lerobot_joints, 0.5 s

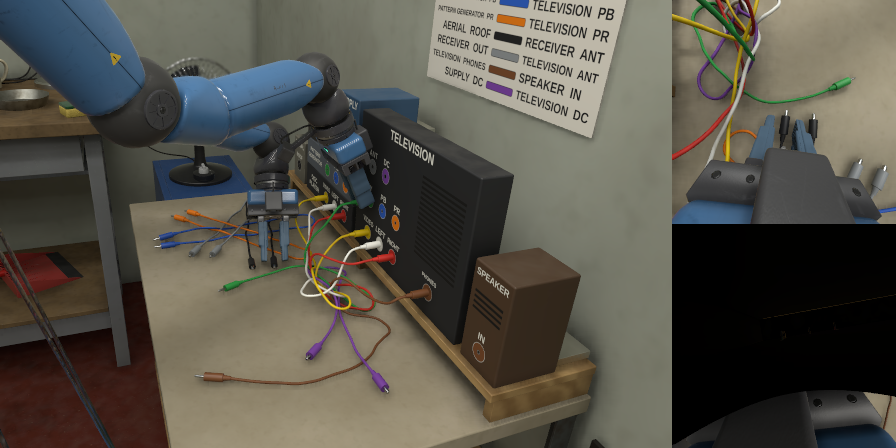R joints -32 32 62 -13 -74 34, 633 71 943, 41 0 -91, 0 -100 0, 22. L joints 9 23 47 31 -85 -119, 506 165 798, -13 -54 -83, -97 23 0, 27. Torso joints 785. Base. Camera 235 -730 1308, 36 83 -43, 92 -38 5
{"right_j1.pos": -32.0, "right_j2.pos": 31.7, "right_j3.pos": 62.5, "right_j4.pos": -13.4, "right_j5.pos": -73.5, "right_j6.pos": 33.7, "right_grip.pos": 23, "left_j1.pos": 8.7, "left_j2.pos": 22.7, "left_j3.pos": 46.9, "left_j4.pos": 31.3, "left_j5.pos": -84.7, "left_j6.pos": -119.1, "left_grip.pos": 29, "t1.pos": 785.4, "forward.pos": 0.0, "left.pos": 0.0, "turn_left.pos": 0.0}

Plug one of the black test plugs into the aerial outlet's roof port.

{"right_j1.pos": -34.3, "right_j2.pos": 25.8, "right_j3.pos": 77.1, "right_j4.pos": -13.8, "right_j5.pos": -82.4, "right_j6.pos": 33.8, "right_grip.pos": 23, "left_j1.pos": 8.7, "left_j2.pos": 22.7, "left_j3.pos": 47.0, "left_j4.pos": 31.1, "left_j5.pos": -84.6, "left_j6.pos": -119.0, "left_grip.pos": 0, "t1.pos": 785.4, "forward.pos": 0.0, "left.pos": 0.0, "turn_left.pos": 0.0}
